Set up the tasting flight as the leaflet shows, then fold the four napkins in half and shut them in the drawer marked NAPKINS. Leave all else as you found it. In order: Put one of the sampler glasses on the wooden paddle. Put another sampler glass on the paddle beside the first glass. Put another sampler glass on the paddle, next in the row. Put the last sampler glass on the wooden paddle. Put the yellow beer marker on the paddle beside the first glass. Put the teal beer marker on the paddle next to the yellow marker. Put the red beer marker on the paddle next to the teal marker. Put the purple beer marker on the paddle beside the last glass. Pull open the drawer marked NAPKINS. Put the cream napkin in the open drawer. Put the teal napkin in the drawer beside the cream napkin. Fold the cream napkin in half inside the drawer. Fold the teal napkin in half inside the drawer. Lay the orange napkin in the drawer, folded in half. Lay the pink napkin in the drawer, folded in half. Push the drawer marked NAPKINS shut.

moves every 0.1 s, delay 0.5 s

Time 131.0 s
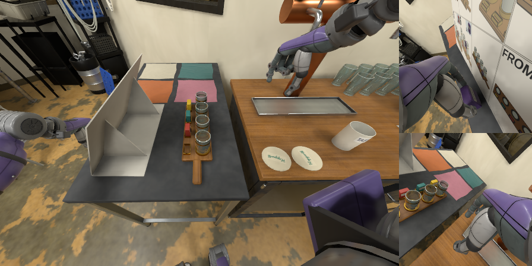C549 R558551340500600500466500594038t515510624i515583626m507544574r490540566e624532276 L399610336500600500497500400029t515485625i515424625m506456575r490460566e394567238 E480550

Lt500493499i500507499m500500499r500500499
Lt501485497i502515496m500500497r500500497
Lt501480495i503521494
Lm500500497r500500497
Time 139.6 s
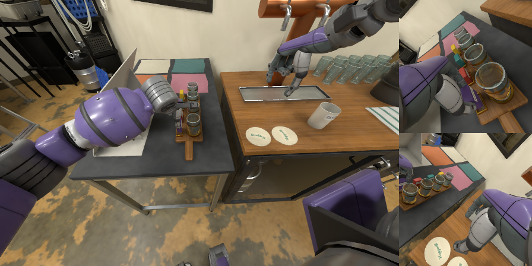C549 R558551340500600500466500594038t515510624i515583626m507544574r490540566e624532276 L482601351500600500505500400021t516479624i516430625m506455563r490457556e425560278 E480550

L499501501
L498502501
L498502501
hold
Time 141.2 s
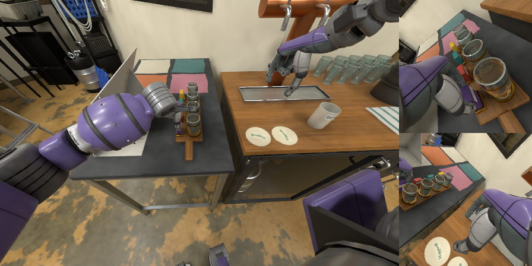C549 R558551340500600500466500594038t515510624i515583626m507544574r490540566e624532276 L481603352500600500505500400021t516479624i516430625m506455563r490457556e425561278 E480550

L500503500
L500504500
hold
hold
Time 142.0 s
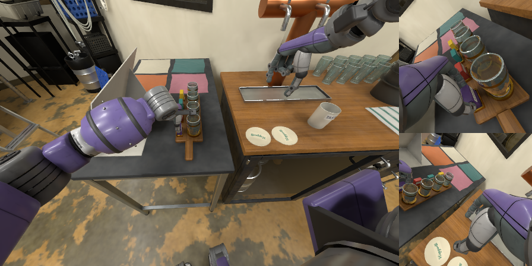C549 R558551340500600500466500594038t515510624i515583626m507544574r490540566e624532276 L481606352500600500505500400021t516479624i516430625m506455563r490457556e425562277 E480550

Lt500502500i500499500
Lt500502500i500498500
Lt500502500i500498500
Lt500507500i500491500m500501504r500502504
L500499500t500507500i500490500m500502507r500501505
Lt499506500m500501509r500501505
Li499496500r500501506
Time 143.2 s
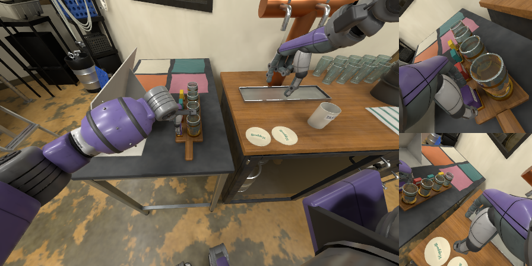C549 R558551340500600500466500594038t515510624i515583626m507544574r490540566e624532276 L481606352500600500505500400036t516489624i516418625m506457569r490458560e425562277 E480550

L499488500
L499484500
L500478499
L500473498
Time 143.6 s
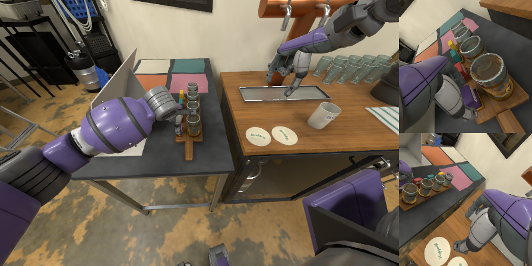C549 R558551340500600500466500594038t515510624i515583626m507544574r490540566e624532276 L481606352500600500505500400038t515490624i515417625m506457574r490460566e425562277 E480550

L499468498
L498466497
L497463496e496479505
L496462494500498500500e496477505
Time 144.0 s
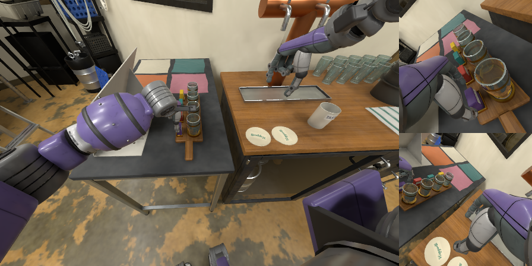C549 R558551340500600500466500594038t515510624i515583626m507544574r490540566e624532276 L481600352500600500505500400038t515490624i515417625m506457574r490460566e425560278 E480550

L496459491500496500500
L495457489499495500500
L494456487499494500500
L493456487500494500500
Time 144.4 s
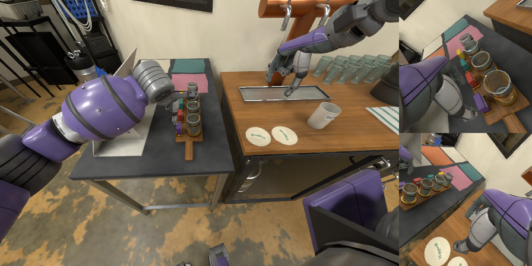C549 R558551340500600500466500594038t515510624i515583626m507544574r490540566e624532276 L481589351500600501505501400038t515490624i515417625m506457574r490460566e424555279 E480550

L493454487500493500500
L492456486499494500500e496467501
L488463484499495501500e489461495
L480470480500495501500e479461486
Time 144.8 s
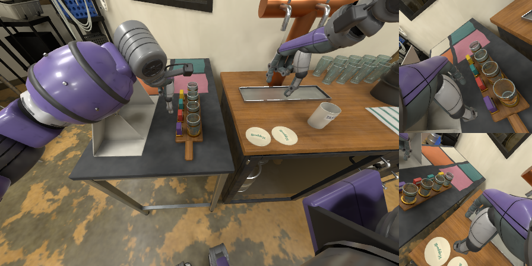C549 R558552340500600500466500594038t515510624i515583626m507544574r490540566e624532276 L479570347500600500511500401038t515490624i515417625m506457574r490460566e422544281 E480550

L472479476500496500500e471466477
L466488473499497500500e467479472
L463490472499497500500e466482467
L464492472499497500500e469489467
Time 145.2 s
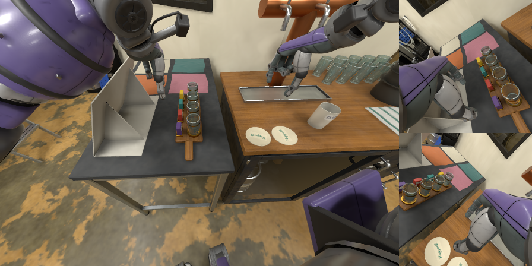C549 R558551340500600500466500594038t515510624i515583626m507544574r490540566e624532276 L476553342501600500519500402038t515490624i515417625m506457574r490460566e421536282 E480550

L464491472500497500500e472495467
L464492472500497500500e473500466
L464491472499497500500
L463491471499497500500
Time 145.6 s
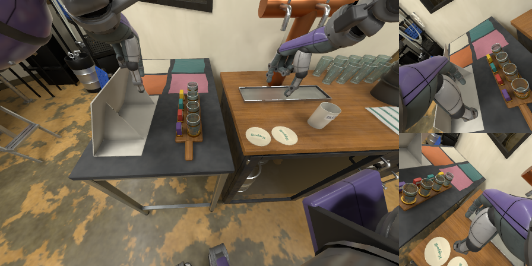C549 R558551340500600500466500594038t515510624i515583626m507544574r490540566e624532276 L463543330500600500525501403038t515490624i515417625m506457574r490460566e406521269 E480550

L463490472
L464492473499498500500
L471493477499498500500
L480495484499498500500
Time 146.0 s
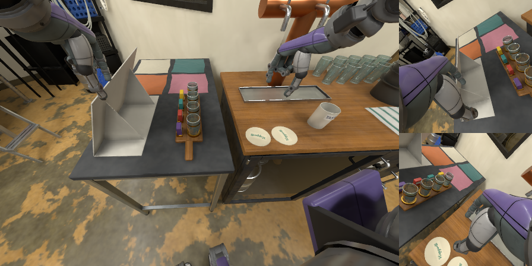C549 R558552340500600500466500594038t515510624i515583626m507544574r490540566e624532276 L448540319500600501530501404038t515490624i515417625m506457574r490460566e395520255 E480550

L490497492
hold
L499500500
hold
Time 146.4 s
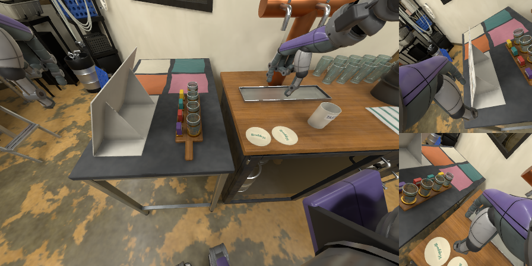C549 R558551340500600500466500594038t515510624i515583626m507544574r490540566e624532276 L435536308500600501532500405038t515490624i515417625m506457574r490460566e388521243 E480550

R499499500
R493497499
R484494499
R474489498
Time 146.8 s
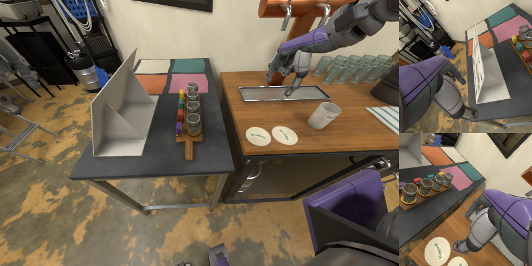C549 R558551340500600500466500594038t515510624i515583626m507544574r490540566e624532276 L429535304500600500534500406038t515490624i515417625m506457574r490460566e386521237 E480550

R467486498
R462484497
R462484497e481479529
R463484497e478479528
R463485498e476477526
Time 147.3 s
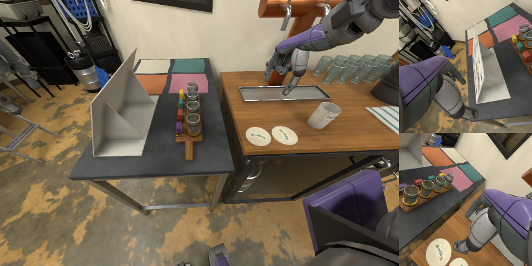C549 R554550339500600500466500594038t515510624i515583626m507544574r490540566e622528281 L429535304500600500534500406038t515490624i515417625m506457574r490460566e386521237 E480550

R463484498
R464485498
R471488498
R479491498
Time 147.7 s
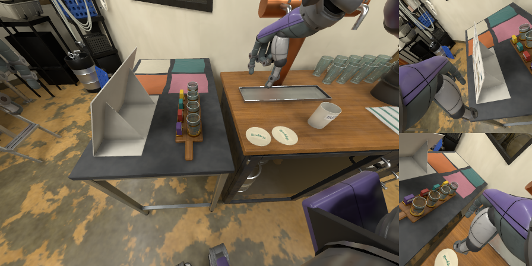C549 R539543338500600500466500594038t515510624i515583626m507544574r490540566e613518293 L429535304500600500534500406038t515490624i515417625m506457574r490460566e386521237 E480550

R489495499
hold
hold
hold
